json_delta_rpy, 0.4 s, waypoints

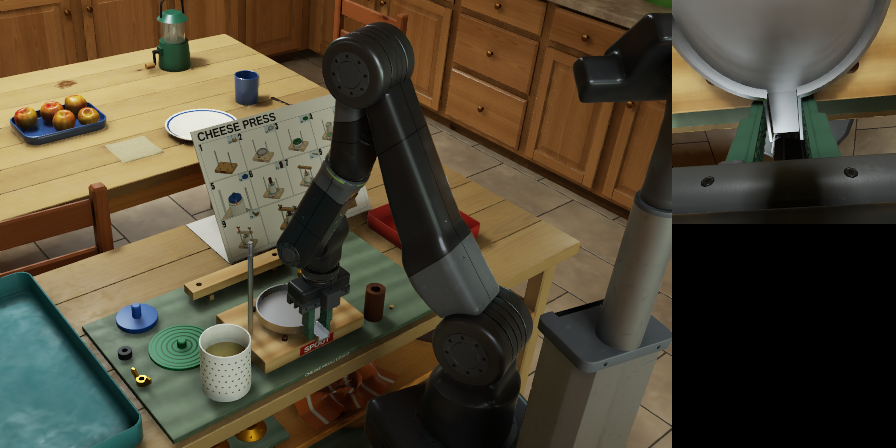R 387 120 68, 0 0 -100, 24 -97 0, 27. Base. Camera -659 626 1044, 75 -38 -54, -42 -91 6

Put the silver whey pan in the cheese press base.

{"arm": {"position": {"x": 0.3, "y": -0.4, "z": -8.1}, "rotation": {"roll": 0.1, "pitch": -0.2, "yaw": 0.0}, "grip": 0.00}, "base": {"forward": 0.0, "left": -0.1, "turn_left": 0.0}}
